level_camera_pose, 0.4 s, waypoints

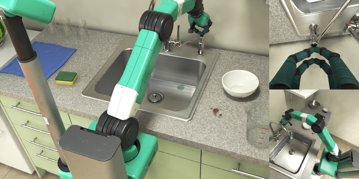R 235 872 1382, 27 87 42, -85 0 53, 0, tips 18 -4 146, 18 5 146, -18 4 145, -18 -5 145. Camera 1917, -7 66 75, 99 11 0
R559718595527587542415500553000t500500500i500500500m500500500r500500500

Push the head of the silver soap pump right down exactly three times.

Rt501529479i500458468m500462470r500538471
